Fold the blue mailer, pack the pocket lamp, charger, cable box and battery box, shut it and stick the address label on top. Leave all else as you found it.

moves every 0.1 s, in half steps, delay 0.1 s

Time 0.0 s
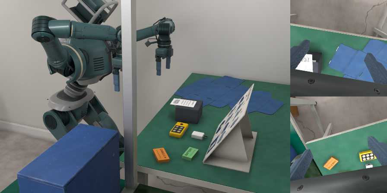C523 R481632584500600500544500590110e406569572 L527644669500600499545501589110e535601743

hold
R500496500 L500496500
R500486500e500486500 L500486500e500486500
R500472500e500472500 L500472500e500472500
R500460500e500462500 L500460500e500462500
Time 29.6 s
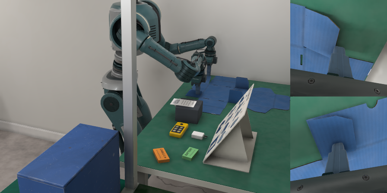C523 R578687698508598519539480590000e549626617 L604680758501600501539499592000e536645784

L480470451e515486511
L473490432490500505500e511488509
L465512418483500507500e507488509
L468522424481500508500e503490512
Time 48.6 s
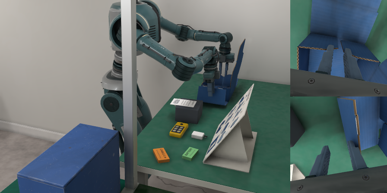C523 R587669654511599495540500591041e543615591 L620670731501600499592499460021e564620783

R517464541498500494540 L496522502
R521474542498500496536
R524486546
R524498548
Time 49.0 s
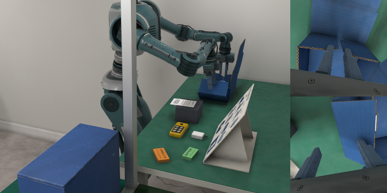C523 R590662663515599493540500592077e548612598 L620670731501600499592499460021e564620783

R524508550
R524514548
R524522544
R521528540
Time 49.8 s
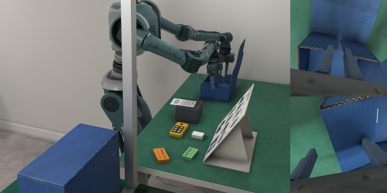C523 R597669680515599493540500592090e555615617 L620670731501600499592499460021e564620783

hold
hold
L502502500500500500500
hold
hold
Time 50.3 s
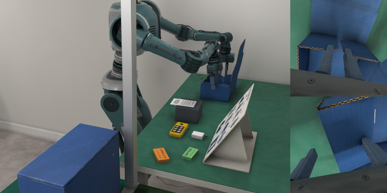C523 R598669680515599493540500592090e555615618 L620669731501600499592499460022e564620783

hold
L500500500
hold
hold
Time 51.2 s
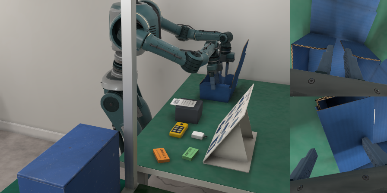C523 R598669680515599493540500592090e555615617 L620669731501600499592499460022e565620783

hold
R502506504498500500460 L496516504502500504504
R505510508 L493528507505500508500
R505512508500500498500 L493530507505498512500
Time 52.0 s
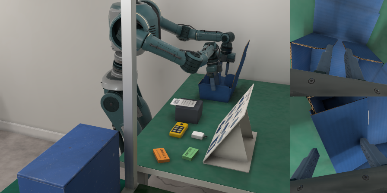C523 R598672682519598493540499592078e554616619 L620669731497600502592504461024e566619781

R511544483491502491500
R512556471489504491500
R515566461487504493500
R516574451486504495500
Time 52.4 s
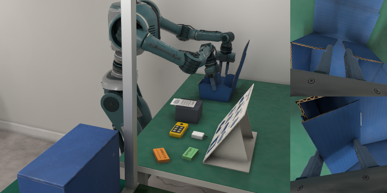C523 R599673684529596493538495592058e554618619 L620669731497600501592503461024e566619781

R517576442
R504544456 L492528505
R503538458486506503500
hold
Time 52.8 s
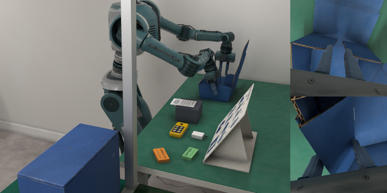C523 R601679681533594493537494593053e552620617 L620669732497600501592503461023e566619781

hold
R505532463486506505460
R505532463486506505460
R505530461484506505460
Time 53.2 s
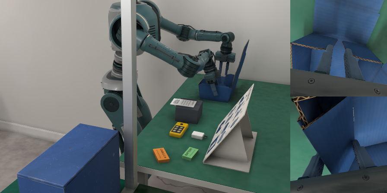C523 R601679681533594493537493593050e552620616 L620669732497600501592504461023e566619781

R503528462
hold
hold
hold
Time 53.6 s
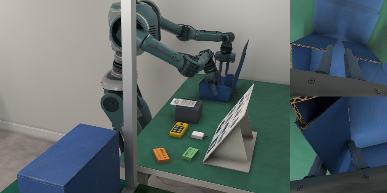C523 R601680680533594491539496592039e552620617 L620669732497600501592504461023e566619781

hold
hold
R505536465 L492524503
R503544466492502503500 L492522503
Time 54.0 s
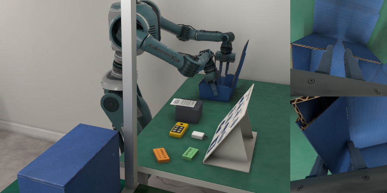C523 R601680680532594490539497592035e552620617 L620669732497600502592504461023e566619781

R503550466
R505558465
R505564467
R505570467e494514502
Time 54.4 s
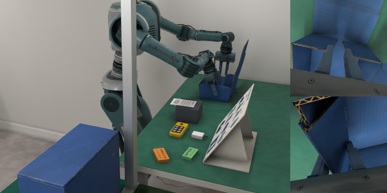C523 R600680679533594490539496592031e552621617 L620669732497600502592503461023e566619781

R505576467
R506506500500500502500 L508506499500500502500
hold
hold
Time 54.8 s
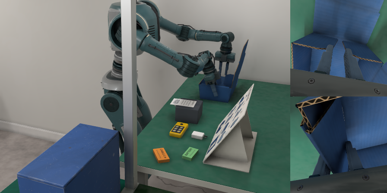C523 R600681679533594491539495592028e552621616 L620669732496600502592504460023e566620781

hold
hold
hold
hold
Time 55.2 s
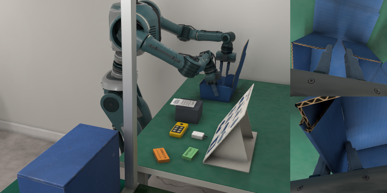C523 R601681679533594490539496592027e552620617 L621669731497600502592504461025e567619780

hold
hold
hold
hold
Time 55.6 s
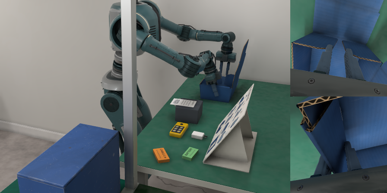C523 R601681679533594489539497592024e552620617 L621669731497600502592504461025e566619780

hold
hold
hold
hold
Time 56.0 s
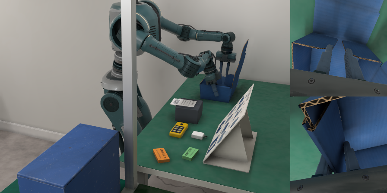C523 R601681678533594489540497592021e552620617 L621669731497600502592504461025e566619780

hold
hold
hold
L498500502500500500535
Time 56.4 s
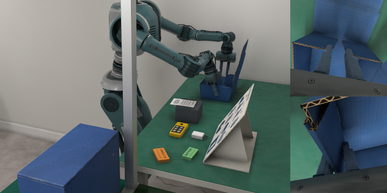C523 R601681678533594488540498592019e552620617 L621669731497600502592504461025e566619780

L498494502
L498492500
L498494498500502502500
L498500498
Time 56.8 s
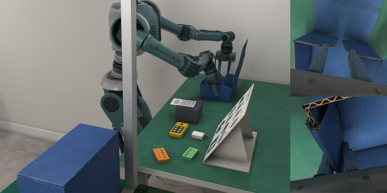C523 R601681679533594489539497592017e552620617 L620668731497600502592504461045e566619781

R500502504502498500492 L498506500500500500500
L500514500
L500518500
L500518500
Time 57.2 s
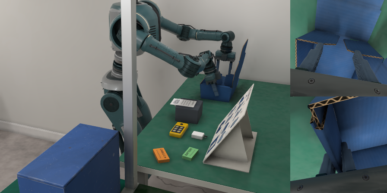C523 R601681678533594489539497592012e552620617 L620667731497600502592503460059e566619781

hold
L500518502
hold
R503502508
hold
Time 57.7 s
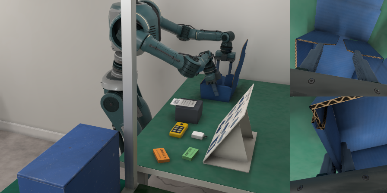C523 R601681678533594489539497592011e552620617 L620667731497600502592503460059e566619781

hold
R507498509500500504540
R507492511497502508500
R505486512499500508500
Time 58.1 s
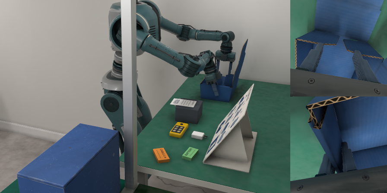C523 R601681679531594487539499592019e552620618 L620667731497600502592503460059e566619781

R499484508503500508500
R498488504
hold
hold
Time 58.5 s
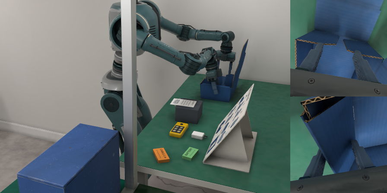C523 R601678681527596488540500592051e554619620 L620667731497600502592503460059e566619781

L498518500500500502500
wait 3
R502504498
hold
hold
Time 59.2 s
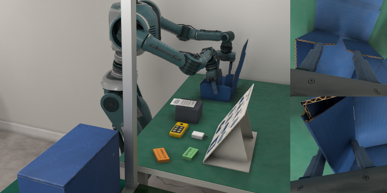C523 R601678681527596488540500592051e554619620 L620667731498600502592503460059e566619781

hold
L498522500500500502463
L498528500
L498530500500500504500
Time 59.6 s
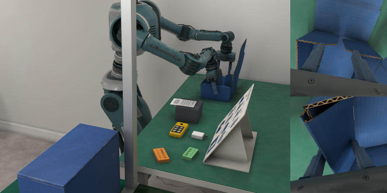C523 R601678681527596488540500592051e554619620 L620668731498600502592503460049e566619781

L498532502
L498530500500500504500
L506534498
hold
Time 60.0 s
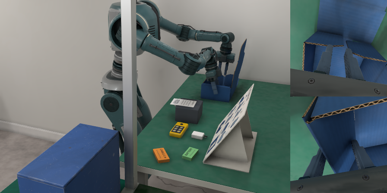C523 R601678681527595488540500592051e553619620 L619669732494600503592507460024e566620780

L510534497
hold
hold
L506530498498500498500
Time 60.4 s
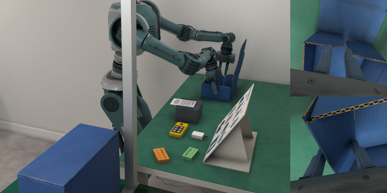C523 R601678681527595488540500592051e553619620 L619669732493600504592508461025e567620780

R506506500 L504526500500500500500
R506510502 L502524500500500500500
R508514503498500498500 L500522500498500500500
R508518497498500496500 L500520500
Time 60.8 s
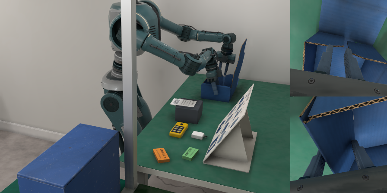C523 R601679681527595488540500592051e553619620 L619669732491599506591511461023e567619779

R505520490498500496500 L500520500498500498503
R504522480498500496500
R504520478498500496500
R503512486
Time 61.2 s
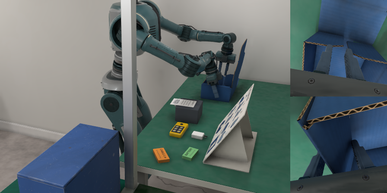C523 R602683678531594487540500592051e553621619 L619669732491599505591510461025e567619779

hold
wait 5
R502502502
hold
hold
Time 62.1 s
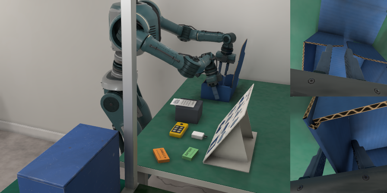C523 R602683677531594486540500592051e552621618 L619669732491600505592510461025e567619779

hold
R502502500500500500460
R502502500500500500460
R500502500500500500464
hold
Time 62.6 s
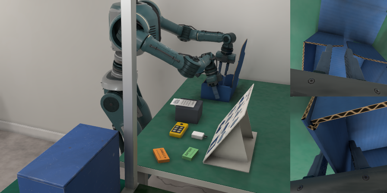C523 R602683677531594487539500592037e552621618 L619669732491600505592510461025e567619779

hold
hold
hold
R502500496
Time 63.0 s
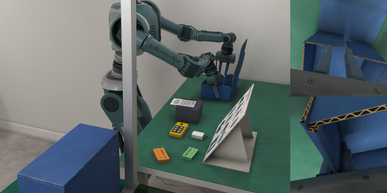C523 R602684678532594487539499592011e552621618 L619669732491600505592510461025e567619779

hold
hold
hold
hold
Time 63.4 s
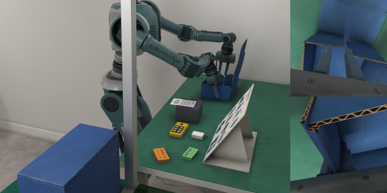C523 R602684678532594487539500592011e552621618 L619669732491600505592510461025e567619779

hold
hold
R500508496 L496518500
R498516494 L496516500
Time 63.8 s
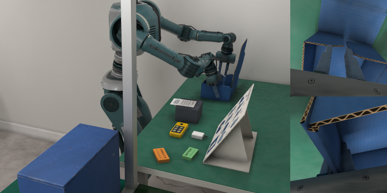C523 R602684678532594487540500592010e552621618 L619669732491600505592510461025e567619779

R498520494498502500500 L496516502
R498526494498502502500
R498530496
R500536494 L496516502
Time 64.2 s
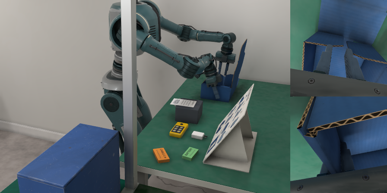C523 R602685677532594486540500592010e552622619 L619669732492600505592509461025e567619779

R500540494
R500544494
R500544494 L496516502
hold
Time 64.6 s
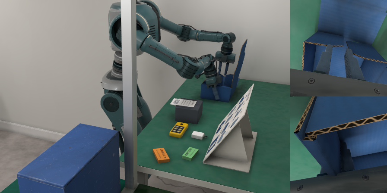C523 R602686678530594487540500592010e551623619 L619669732492600505592509461025e567619779

R502542494
hold
hold
R502546494 L498516502
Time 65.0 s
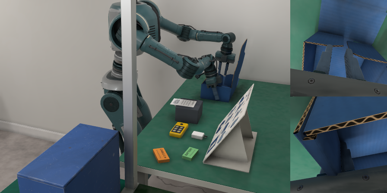C523 R601686678529595487540500592010e551623619 L619669732492600505592509461025e567619779

R502552494
hold
L498516502
R503552492
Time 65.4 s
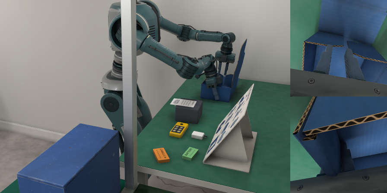C523 R601687678529595487540500592010e551623619 L619669732492600505592509461025e567619779

hold
hold
R503524492496500494497 L500490502500500502497
R504500494496500494505e501492492 L502466502500496502500
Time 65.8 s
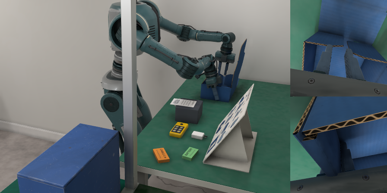C523 R601687678529595487540500592010e551623619 L619669732493600505592509461025e567619779

R504496494 L514450499498478498500
R503496492 L520456500498458494500
R498500476 L526476500497448492500
R497502456 L530494500497446492500
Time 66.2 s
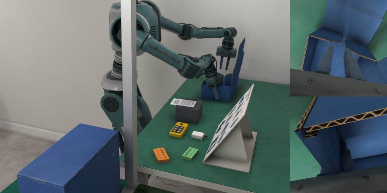C523 R602686677531594486540500592010e552622618 L621661732493600503597507476022e568617780

R495502442 L530502500497446490500
R493502440 L530504504497446490500
R493502440 L529510508497444492500
R495502440e482490449 L527516512498444494500
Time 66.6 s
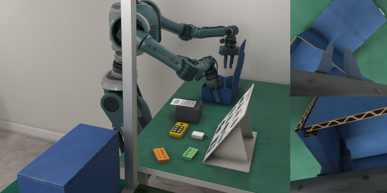C523 R600686666531594486540500592010e549622608 L627660732499600499599501516022e568618778

R495502440e482488451 L526524518500444496500
R493502440e478490452 L524534522500444498500
R494502444 L522544530500444500500
R496504452 L521552538500446502500
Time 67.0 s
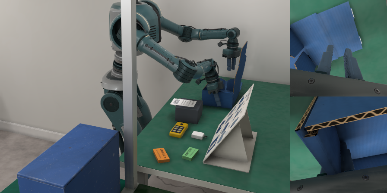C523 R599686653531594486540500592010e544620597 L633665736503600499583499556022e568620777

R498514472 L519558541500446502500
R499524488 L517556539500448502500
R500524494 L515546533500458502500
L512536525500468502500
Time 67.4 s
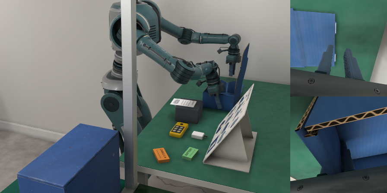C523 R598686647529595487541500591010e542619593 L637676744501600499554500584022e567623775

L507520511500482502500
hold
hold
hold
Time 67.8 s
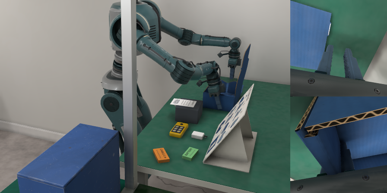C523 R599686647528595488541500591010e542619593 L638681748499600500540501592022e567624773

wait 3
L504502498
hold
L502500498
hold
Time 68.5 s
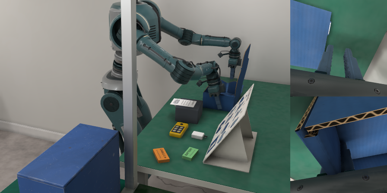C523 R599686647528595488541500591010e542619593 L639681747500600500541500591022e568624773

hold
L508524497
L516546497502502500500
L512542497
